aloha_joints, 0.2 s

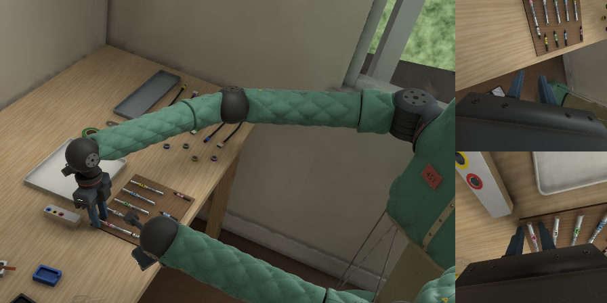R joints 77 36 -74 55 91 -96 65, 979 -387 802, -18 19 -96, -73 -68 0, 30. L joints 85 11 -86 62 113 -78 152, 916 -155 889, -23 -47 -85, -93 -16 34, 30. Torso joints 566. Camera 1312 568 1852, -47 -65 -60, -87 46 19
[1.489, 0.190, -1.494, 1.080, 1.969, -1.359, 2.654, 0.27, 1.343, 0.637, -1.298, 0.958, 1.580, -1.683, 1.133, 0.27, 0.566]

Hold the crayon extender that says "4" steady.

[1.490, 0.190, -1.494, 1.080, 1.968, -1.359, 2.654, 0.27, 1.341, 0.642, -1.297, 0.969, 1.576, -1.677, 1.138, 0.00, 0.566]
